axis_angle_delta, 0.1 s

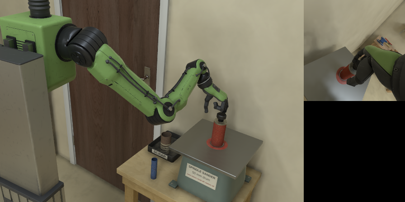R 520 -492 382, 1 0 -100, 21 -98 0, 38, tips 15 7 124, 23 77 126, 7 43 74, -10 40 66. Base. Camera -691 -788 1057, 79 40 -46, 47 -88 4

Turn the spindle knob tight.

position: -1.1 -2.6 0.0; rotation: -0.12 0.18 -0.98 4.6; gripper: 4.7; thumb: 0.1 0.0 0.0; index: -0.8 1.7 -0.1; middle: 0.0 0.0 0.0; ring: 0.0 0.0 0.0
base: 0.0 0.0 -0.2
